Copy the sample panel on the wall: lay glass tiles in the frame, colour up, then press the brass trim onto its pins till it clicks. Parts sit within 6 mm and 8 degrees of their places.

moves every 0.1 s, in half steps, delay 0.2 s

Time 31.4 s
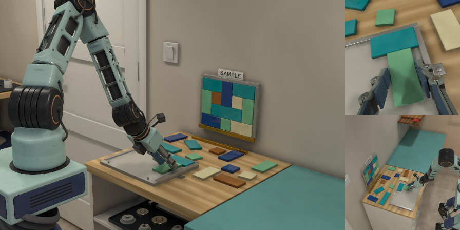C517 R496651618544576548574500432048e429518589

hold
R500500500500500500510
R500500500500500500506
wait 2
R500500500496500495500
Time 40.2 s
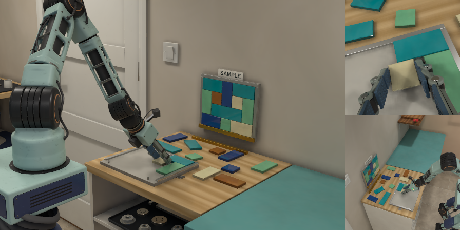C517 R491651632544577547573500432048e420519592

hold
R500500500499500498500
R499498503492500492500
R497494503485500485500
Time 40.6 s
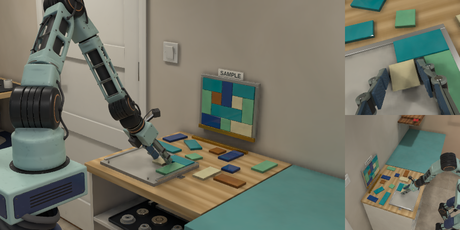C517 R491651632544577547573500432054e420519592

R495492504480500480500
R496492502481500482500
R507494495489500490500
R518498486498500495500
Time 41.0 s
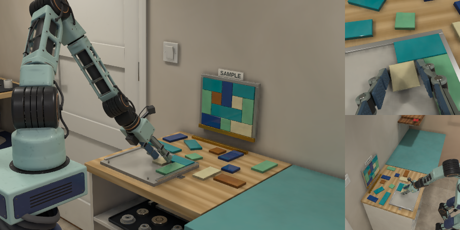C517 R490650632552576538572485433054e410522594

R520500480
R515502485500500500500
R508500492
hold
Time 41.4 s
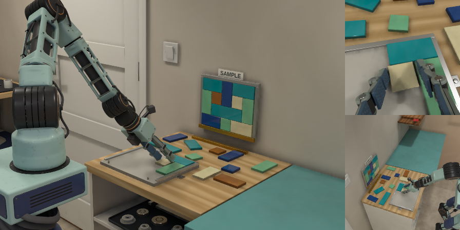C517 R493649629555575536572480433054e406524595

hold
hold
R499500503500500500503
R496498506
R496488506
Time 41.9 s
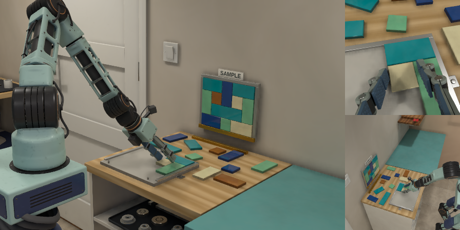C517 R494649629554576536572480433054e407524595

R500478509
R504472533503502501500
R510470561503504503500
R513482584506504504500
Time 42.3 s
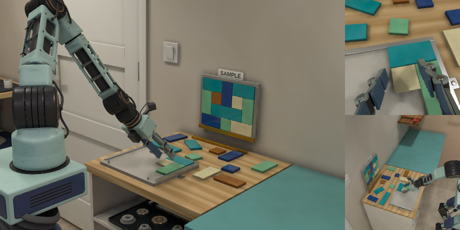C517 R493646631554576536572480433057e407522593

R515492598507504506500
R517500604507504506500
R517500604508504503500
R515500605508504503500
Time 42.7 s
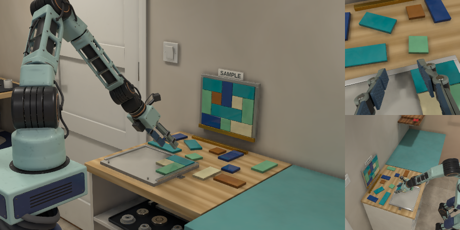C517 R496643650553576538570486430057e410521593

R514500605509504505500
R515498605509504505500
R515500603508504503500
R515504603508504503500
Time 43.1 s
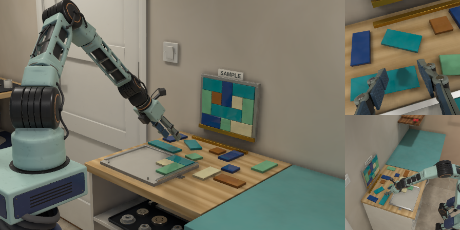C517 R499643673552576540568492427057e417528599

R515510598506504504500e532562528
R516516591506502504500e529570526
R511522580508502503500
R509520560
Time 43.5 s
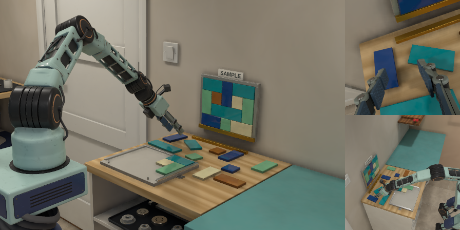C517 R502644695551576541565497424057e425540605

R505516537504500500500
R501508517
R500504504
hold
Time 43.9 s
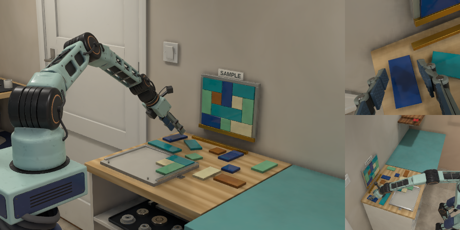C517 R503648706551575542564500423057e430553609

hold
R496512500
R492524501
R492530501
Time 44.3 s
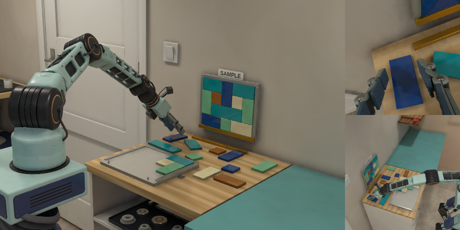C517 R503649706551575543564500424057e430554609

R496524502
R500512500
hold
hold
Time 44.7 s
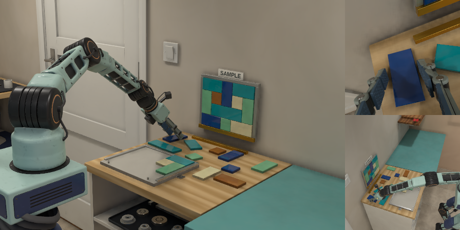C517 R502654706551575543564500424057e429558610

hold
R500500500500500500460
R500500500500500500460
R500500500500500500460
R500500500500500500460
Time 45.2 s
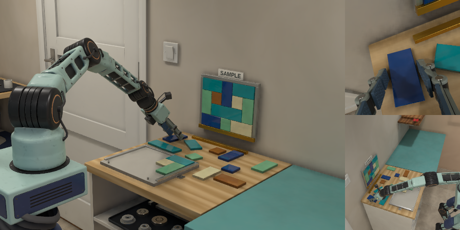C517 R502654706551575543564500424051e429558610

R500498500500500500490
R499490498500498500490
R498476496500498500490
R495454485
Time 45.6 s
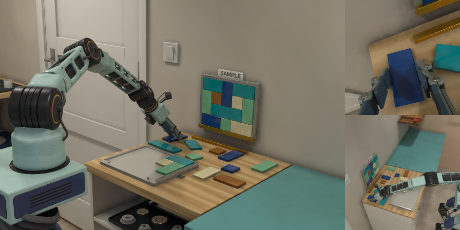C517 R502654706551575543565500424048e429558610

R488442468
R481456436500496500500
R475480408498494501500
R471496395498494501500
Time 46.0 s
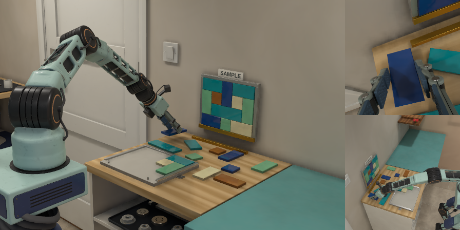C517 R500644701550574544566501425048e427548607

R469498396498496501500
R468498394498496501500
R470498393498494501500
R473500394499494498500e481452467
